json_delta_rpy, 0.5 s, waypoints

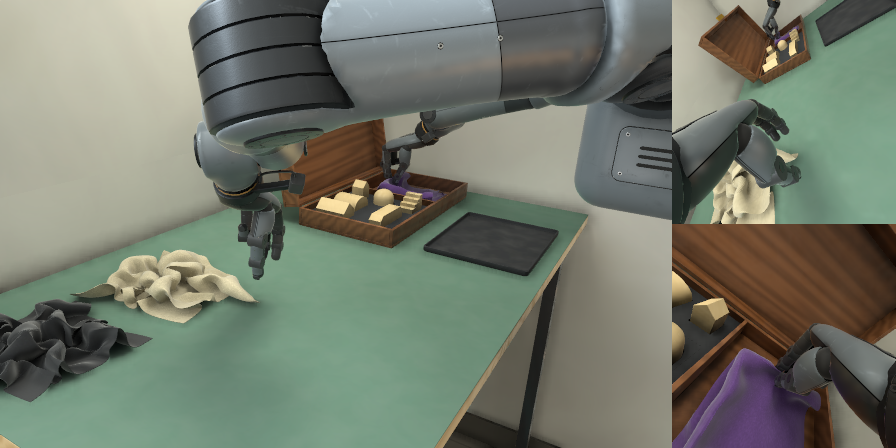R 660 -573 828, 14 -1 -99, 99 -2 14, 0, tips 15 37 124, 24 52 125, 6 53 126, -14 43 57. L 543 109 869, -1 0 -100, -40 92 0, 52, tips 17 -12 123, 27 -81 124, 6 -81 124, -13 -41 66. Base. Camera 42 745 1224, 48 -81 -34, -85 -52 4

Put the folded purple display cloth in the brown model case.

{"right": {"position": {"x": 2.0, "y": -1.5, "z": -6.8}, "thumb": {"thumb_x": 5.0, "thumb_y": 28.0, "thumb_z": -12.0}, "index": {"index_x": -1.0, "index_y": -15.0, "index_z": -6.0}, "middle": {"middle_x": 0.0, "middle_y": -13.0, "middle_z": -8.0}, "ring": {"ring_x": 0.1, "ring_y": -0.3, "ring_z": -0.1}}, "left": {"grip": 0.54, "thumb": {"thumb_x": -0.1, "thumb_y": -0.1, "thumb_z": 0.0}, "index": {"index_x": -0.4, "index_y": -0.2, "index_z": -0.2}, "middle": {"middle_x": 0.0, "middle_y": 0.2, "middle_z": 0.0}, "ring": {"ring_x": -0.1, "ring_y": 0.0, "ring_z": 0.1}}}
